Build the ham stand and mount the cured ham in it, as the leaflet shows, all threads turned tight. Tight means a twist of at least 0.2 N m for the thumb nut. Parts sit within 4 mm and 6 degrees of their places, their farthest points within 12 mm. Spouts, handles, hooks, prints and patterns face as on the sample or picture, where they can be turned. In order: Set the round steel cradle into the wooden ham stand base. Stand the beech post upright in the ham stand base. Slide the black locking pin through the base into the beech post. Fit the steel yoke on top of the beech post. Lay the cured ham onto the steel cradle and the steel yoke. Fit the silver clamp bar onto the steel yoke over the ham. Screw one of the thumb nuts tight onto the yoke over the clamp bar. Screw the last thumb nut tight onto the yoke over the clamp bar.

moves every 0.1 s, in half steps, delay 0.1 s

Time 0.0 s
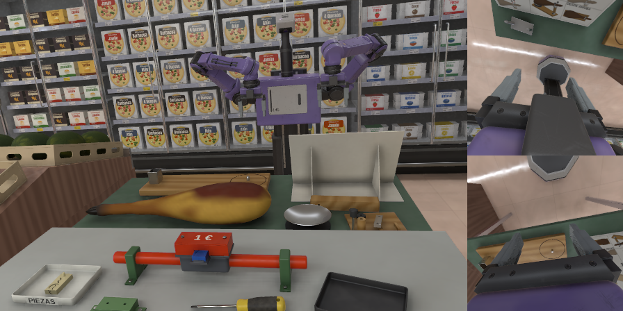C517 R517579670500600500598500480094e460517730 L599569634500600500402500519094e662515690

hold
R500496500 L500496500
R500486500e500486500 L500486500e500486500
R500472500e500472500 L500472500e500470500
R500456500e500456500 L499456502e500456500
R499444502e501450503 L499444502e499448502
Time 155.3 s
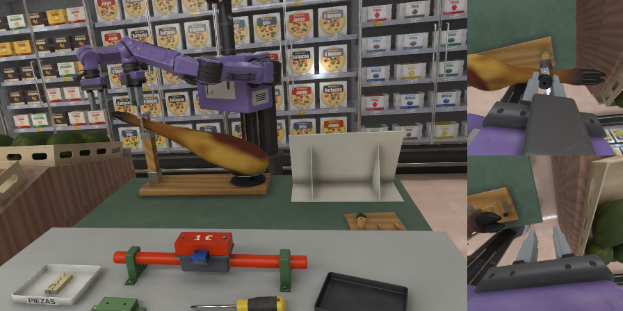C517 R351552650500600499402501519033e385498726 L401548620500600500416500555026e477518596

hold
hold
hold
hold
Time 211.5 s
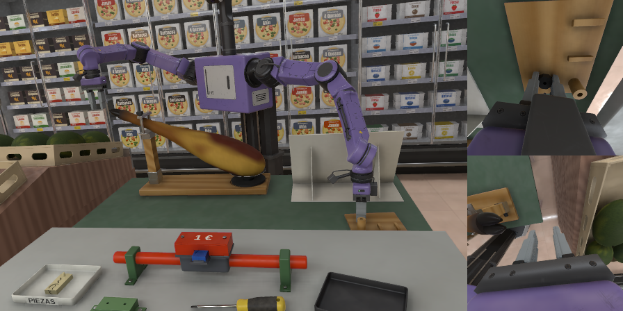C517 R351552649500600499402501519033e385498726 L591640518500600500469500405026e585532583

L495454502500502500500
L483442508500504500500
L459438520500512500500e517442520
L430442531500518500500
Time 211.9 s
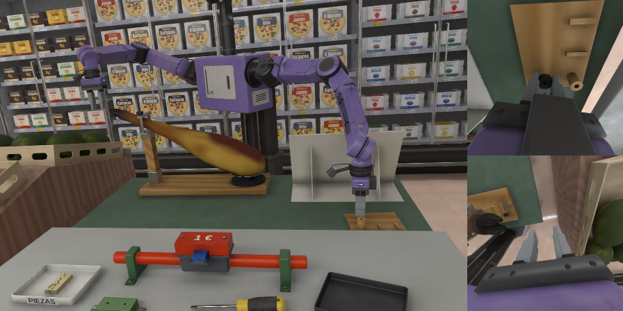C517 R351552649500600499402500519033e385498726 L590634518500600499468499405026e587528585

L407448541502526501500
L394452546502530501500
L389454551502532501500
L389454553502532501500
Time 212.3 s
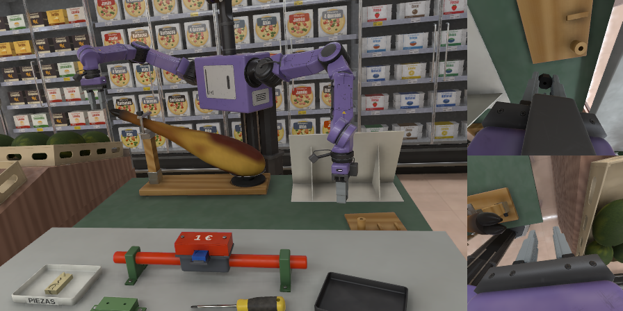C517 R351552649500600499402500519033e385498726 L573623526500600499452500412026e590515591

L390452553502532501500
L390452553502532501500
L392452554500532500500
L394450555500532500500e497484503
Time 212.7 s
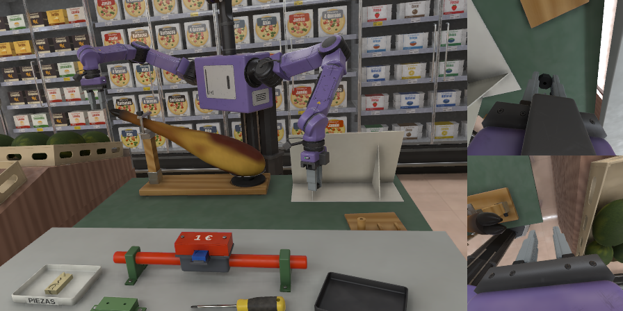C517 R351552649500600499402500519033e385498726 L553614535500600500436500423026e591511593

L395448558500532500500e496488500
L395448558502532501500e495494496
L396448560502532501500
L396448560502534501500
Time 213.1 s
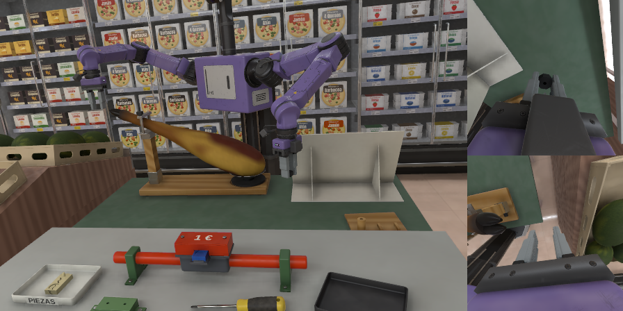C517 R351552649500600499402500519033e385498726 L534605545501600499422500438026e590509593

L398446561502532501500e499542482
L400446562502532501500e496564474
L400444562502532501500e486574466
L402446563500532500500e473574456
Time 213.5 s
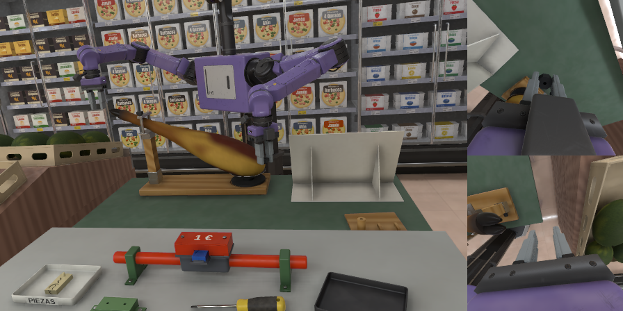C517 R351552649500600499402500519033e385498726 L516595556500600500411500455026e589519588

L401444564500532500500
L401444564500532500500
L402444567500532500500
L404446568500532500500e410548440
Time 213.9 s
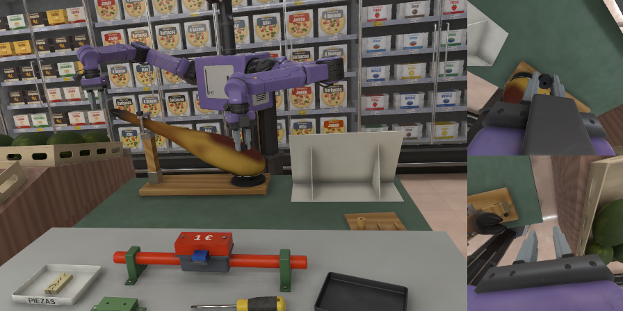C517 R351552649500600499402500519033e385498726 L498585568500600500404500473026e579531579

L406444569500532500500e398538444
L406444569500530500500e387530448
L407446571502530501500e382512454
L406448573502530501500e379488462
